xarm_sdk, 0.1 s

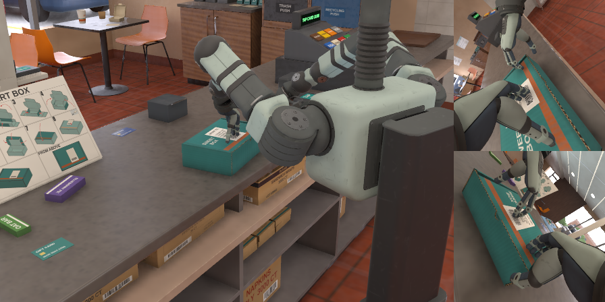R 623 -146 1023, 12 14 -98, 64 74 19, 53, tips 13 6 104, 18 72 105, 3 71 105, -11 72 102. L 585 2 1036, -6 10 -99, -63 77 11, 81, tips 12 10 103, 17 -88 105, 3 -90 105, -11 -90 102. Base. Camera -715 884 1654, 77 -51 -39, -56 -83 -2
right.set_servo_cartesian([623.4, -146.5, 1023.4, 169.3, 0.1, 139.0])
right.set_gripper_position(555)
right.move_thumb(12.5, 6.5, 104.2)
right.move_index(17.7, 72.1, 105.2)
right.move_middle(3.3, 71.4, 105.3)
right.move_ring(-10.7, 72.4, 102.3)
left.set_servo_cartesian([584.7, 2.0, 1035.8, 173.5, 0.9, -140.5])
left.set_gripper_position(850)
left.move_thumb(12.3, 10.2, 103.3)
left.move_index(17.5, -87.8, 104.7)
left.move_middle(3.1, -89.5, 105.2)
left.move_ring(-10.6, -90.2, 102.3)
base.move(0.0, 0.0, 0.0)

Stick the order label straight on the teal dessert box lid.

right.set_servo_cartesian([623.2, -146.9, 1018.5, 170.0, -0.2, 139.1])
right.set_gripper_position(578)
right.move_thumb(12.6, 7.0, 104.2)
right.move_index(17.6, 71.5, 105.2)
right.move_middle(3.4, 75.4, 106.3)
right.move_ring(-10.6, 72.1, 102.3)
left.set_servo_cartesian([580.7, -8.8, 1033.1, 172.5, 0.5, -140.7])
left.move_thumb(12.4, 10.3, 103.8)
left.move_index(17.5, -89.5, 104.6)
left.move_middle(4.5, -87.4, 105.9)
left.move_ring(-10.5, -90.5, 102.3)
